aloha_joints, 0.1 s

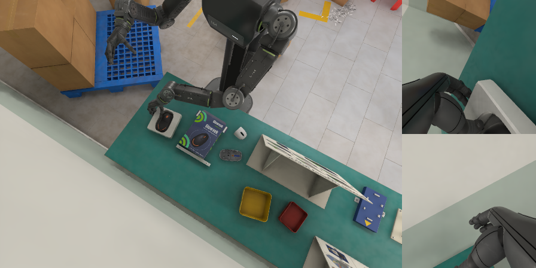R joints 11 34 13 128 59 -64 67, 511 -228 1133, 36 86 -36, 92 -38 3, 81, tips 13 -10 103, 18 89 104, 3 90 105, -11 90 102, -24 88 86. L joints 49 4 -77 73 21 -54 -6, 549 -94 817, 43 28 -86, -35 93 12, 30, tips 13 -18 105, 20 -60 105, 5 -60 105, -8 -35 48, -18 -34 44. Torso joints 765. Base. Camera 705 363 1776, -22 -20 -95, -65 76 -1
[0.855, 0.077, -1.338, 1.279, 0.372, -0.938, -0.108, 0.38, 0.013, -0.018, 0.105, 0.020, -0.060, 0.105, 0.005, -0.060, 0.105, -0.008, -0.035, 0.048, -0.018, -0.034, 0.044, 0.187, 0.586, 0.223, 2.231, 1.031, -1.124, 1.166, 1.00, 0.013, -0.010, 0.103, 0.018, 0.089, 0.104, 0.003, 0.090, 0.105, -0.011, 0.090, 0.102, -0.024, 0.088, 0.086, 0.765, 0.000, 0.000, 0.000]

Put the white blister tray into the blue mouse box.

[0.894, 0.097, -1.313, 1.370, 0.410, -1.029, -0.113, 0.19, 0.014, -0.039, 0.099, 0.019, -0.049, 0.103, 0.005, -0.050, 0.102, -0.008, -0.035, 0.048, -0.018, -0.034, 0.044, 0.187, 0.586, 0.224, 2.231, 1.031, -1.124, 1.166, 1.00, 0.013, -0.010, 0.103, 0.018, 0.089, 0.104, 0.003, 0.090, 0.105, -0.011, 0.090, 0.102, -0.024, 0.088, 0.086, 0.765, 0.000, 0.000, 0.000]
